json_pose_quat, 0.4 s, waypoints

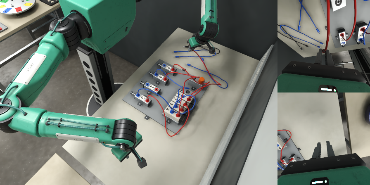R 565 -440 214, 1 1 -100, -12 -99 -1, 20. L 472 280 194, -35 21 -92, -50 -86 0, 12. Base. Camera 731 -589 956, -35 45 -82, 80 60 -1
{"right": {"position": [0.565, -0.440, 0.214], "rotation": [0.007, -0.998, 0.062, -0.006], "gripper": 0.020}, "left": {"position": [0.472, 0.280, 0.194], "rotation": [0.055, -0.945, 0.255, 0.198], "gripper": 0.012}, "base": [0.000, 0.000, 0.000]}

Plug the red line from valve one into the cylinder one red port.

{"right": {"position": [0.566, -0.440, 0.214]}, "left": {"position": [0.444, 0.147, 0.193], "rotation": [-0.005, -0.980, 0.199, -0.008], "gripper": 0.000}, "base": [0.000, 0.000, 0.001]}
